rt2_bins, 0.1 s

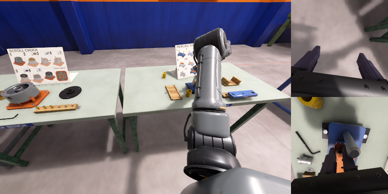R -38 -823 955, 0 0 -100, 66 -75 0, 20. L 503 96 635, 23 -25 -94, -36 -92 16, 94. Base. Head -73 43. Camera 184 -79 1397, 21 -70 -68, -96 -29 0

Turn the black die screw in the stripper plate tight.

0 129 128 128 128 128 147 202 128 128 128 128 128 128 0 128 128 128 128 128
